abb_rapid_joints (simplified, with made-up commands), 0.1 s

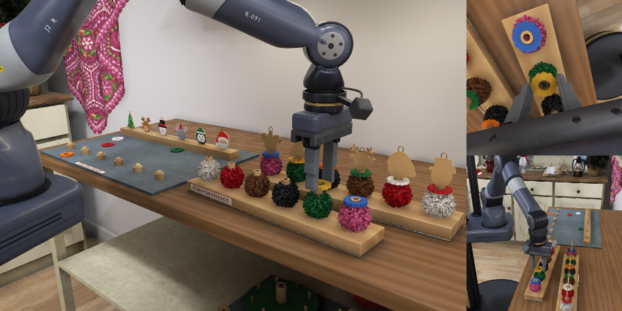R joints 67 54 61 0 66 -137, 285 -521 98, 0 1 -100, -94 34 0, 38. Torso joints 518. Base. Camera -386 -686 348, 86 42 -29, 43 -90 -3
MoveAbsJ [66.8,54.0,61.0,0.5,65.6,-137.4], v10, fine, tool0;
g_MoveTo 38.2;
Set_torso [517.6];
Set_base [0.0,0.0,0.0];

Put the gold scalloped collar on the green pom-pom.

MoveAbsJ [66.7,54.1,60.9,0.5,65.6,-137.2], v10, fine, tool0;
g_MoveTo 33.3;
Set_base [-0.1,-0.1,0.0];
